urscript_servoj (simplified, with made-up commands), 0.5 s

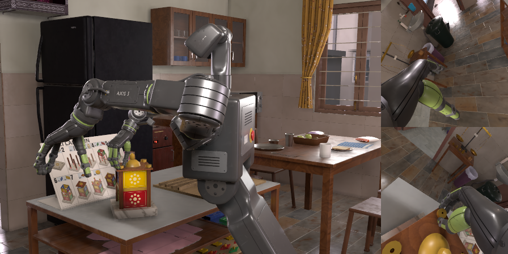R joints 107 58 -116 104 116 -44 -33, 468 -194 210, -1 0 -100, 40 91 -1, 16, tips 14 32 124, 24 64 125, 6 62 125, -10 40 59, -21 39 54. L joints 57 119 -46 135 96 -55 26, 314 399 326, 1 0 -100, -100 0 -1, 96, tips 15 12 123, 21 -106 124, 4 -106 125, -13 -107 122, -28 -104 102. Torso joints 448. Base. Camera -313 1326 574, 31 -94 -12, -95 -31 1
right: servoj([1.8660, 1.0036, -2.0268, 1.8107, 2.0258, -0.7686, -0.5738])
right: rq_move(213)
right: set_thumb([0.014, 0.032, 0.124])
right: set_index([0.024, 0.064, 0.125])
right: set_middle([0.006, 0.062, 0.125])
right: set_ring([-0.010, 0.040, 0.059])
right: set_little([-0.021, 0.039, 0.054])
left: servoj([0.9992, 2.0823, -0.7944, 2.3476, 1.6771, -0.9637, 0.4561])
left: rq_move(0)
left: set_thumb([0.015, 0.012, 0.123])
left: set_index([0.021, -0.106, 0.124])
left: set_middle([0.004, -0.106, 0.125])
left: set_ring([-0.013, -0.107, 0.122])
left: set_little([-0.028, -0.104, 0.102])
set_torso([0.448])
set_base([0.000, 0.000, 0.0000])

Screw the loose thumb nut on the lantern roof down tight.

right: servoj([1.9754, 1.0222, -2.1420, 2.0662, 1.2617, -0.7201, 0.6676])
right: rq_move(252)
right: set_thumb([0.018, 0.042, 0.121])
right: set_index([0.022, 0.056, 0.123])
right: set_middle([0.006, 0.058, 0.123])
right: set_ring([-0.010, 0.041, 0.056])
right: set_little([-0.021, 0.041, 0.051])
left: servoj([0.9989, 2.0828, -0.7972, 2.3490, 1.6746, -0.9611, 0.4572])
